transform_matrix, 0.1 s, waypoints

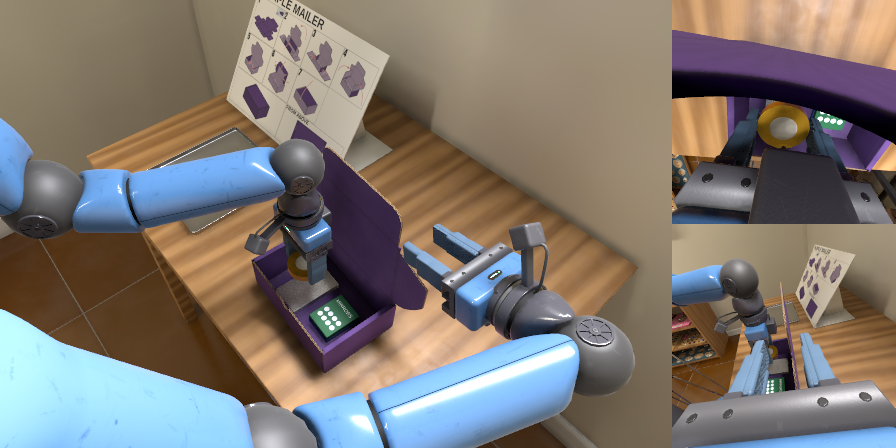R 534 -174 275, 7 96 -26, 100 -8 -1, 40. L 472 16 90, 0 0 -100, -8 -100 0, 59. Base. Camera 203 -388 774, 41 49 -77, 76 -64 0
right matrix: 0.029 0.997 0.074 0.534 0.255 -0.079 0.964 -0.174 0.966 -0.009 -0.257 0.275; gripper: 0.040
left matrix: 0.997 -0.080 -0.004 0.472 -0.080 -0.997 0.000 0.016 -0.004 0.000 -1.000 0.090; gripper: 0.059
base: 0.000 0.000 0.000

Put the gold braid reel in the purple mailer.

right matrix: 0.024 0.997 0.076 0.534 0.261 -0.080 0.962 -0.175 0.965 -0.004 -0.262 0.275
left matrix: 0.997 -0.079 -0.001 0.472 -0.079 -0.997 -0.006 0.016 0.000 0.006 -1.000 0.063; gripper: 0.058
base: 0.000 -0.001 0.000
